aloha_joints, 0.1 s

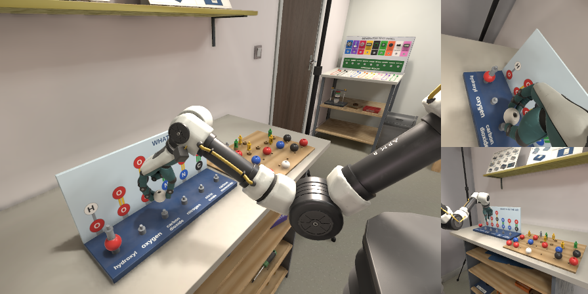R joints 34 -2 89 8 -87 -15, 594 -183 127, 0 0 -100, 95 31 0, 24, tips 15 28 124, 25 68 125, 7 67 125, -11 43 56, -22 42 51. Torso joints 402. Base. Camera 280 228 520, 29 -84 -46, -95 -32 -2
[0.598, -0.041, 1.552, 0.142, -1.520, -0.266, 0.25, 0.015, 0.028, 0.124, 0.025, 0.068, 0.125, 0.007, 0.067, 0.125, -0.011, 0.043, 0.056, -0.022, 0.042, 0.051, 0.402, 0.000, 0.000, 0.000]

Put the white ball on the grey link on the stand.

[0.709, -0.114, 1.382, 0.161, -1.491, -0.389, 0.10, 0.019, 0.056, 0.114, 0.022, 0.052, 0.121, 0.006, 0.054, 0.119, -0.010, 0.043, 0.056, -0.021, 0.041, 0.051, 0.402, 0.000, 0.000, 0.000]
